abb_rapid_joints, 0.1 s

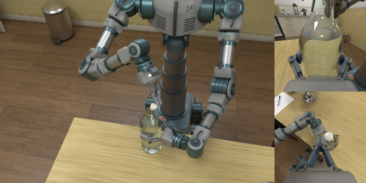R joints 54 26 -45 129 -137 95 34, 474 -26 1034, 57 42 -71, 60 -80 0, 0. L joints 43 3 -28 54 -74 90 -90, 501 -69 891, -35 -94 -6, -94 35 0, 87. Torso joints 353. Camera 1165 79 1896, -64 -17 -75, -19 98 -6
T_ROB_R: MoveAbsJ [53.6,25.8,-45.1,129.4,-137.2,94.7,34.4], vmax, fine, tool0;
T_ROB_R: g_MoveTo 0.0;
T_ROB_L: MoveAbsJ [42.9,2.9,-28.0,53.7,-73.8,89.9,-90.2], vmax, fine, tool0;
T_ROB_L: g_MoveTo 86.9;
Set_torso [352.7];

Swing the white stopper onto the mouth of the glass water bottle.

T_ROB_R: MoveAbsJ [54.4,27.1,-43.3,128.7,-135.0,94.5,33.1], vmax, fine, tool0;
T_ROB_L: MoveAbsJ [43.1,2.9,-27.9,53.3,-73.8,90.0,-90.4], vmax, fine, tool0;
T_ROB_L: g_MoveTo 76.9;
